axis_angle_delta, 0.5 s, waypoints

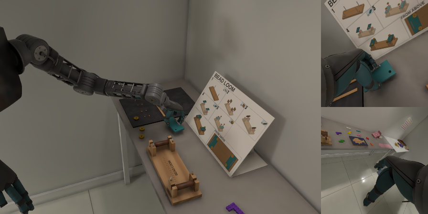R 433 -155 297, 0 0 -100, 100 0 0, 96, tips 15 -12 123, 24 105 124, 6 106 125, -10 40 66. L 469 630 39, 0 1 -100, -51 -86 -1, 49, tips 14 -11 124, 24 -75 125, 6 -75 125, -10 -43 55. Base. Camera 971 -333 866, -43 71 -56, 85 52 0

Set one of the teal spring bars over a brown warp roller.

right position: 0.0 0.0 0.0; thumb: 0.0 0.0 0.0; index: -0.1 0.0 0.0; middle: 0.0 0.0 0.0; ring: 0.0 0.0 0.0
left position: 0.0 -0.1 2.9; gripper: 3.4; thumb: 0.0 -1.9 -0.2; index: -0.1 0.9 -0.2; middle: 0.0 0.9 -0.2; ring: 0.0 -0.1 0.0
base: 0.0 0.0 0.0
